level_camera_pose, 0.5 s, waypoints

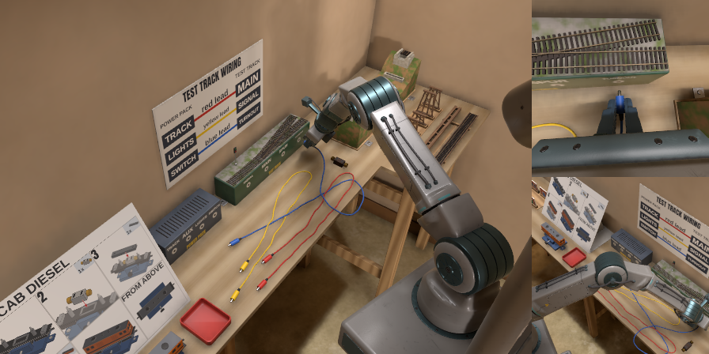R 145 1053 1283, -29 88 38, 60 -14 79, 12. Camera 1104, 0 69 73, 100 0 0
R536763571471588538560486579012

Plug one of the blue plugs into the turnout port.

R532763574471588538560486579000
